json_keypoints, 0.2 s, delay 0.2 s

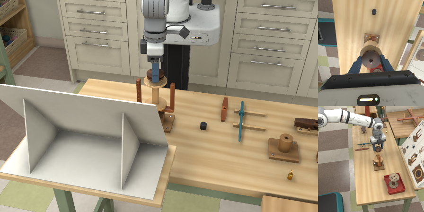R 700 1 207, 0 -1 -100, 99 13 0, 54. Camera 1668 135 830, -79 -10 -61, -12 99 0
{"arm": {"points": [699.8, 1.1, 327.2, 663.0, -4.2, 207.2, 736.8, 5.3, 207.2]}}

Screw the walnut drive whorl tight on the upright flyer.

{"arm": {"points": [699.3, 1.1, 326.9, 676.6, 22.6, 206.7, 723.5, -21.5, 207.2]}}
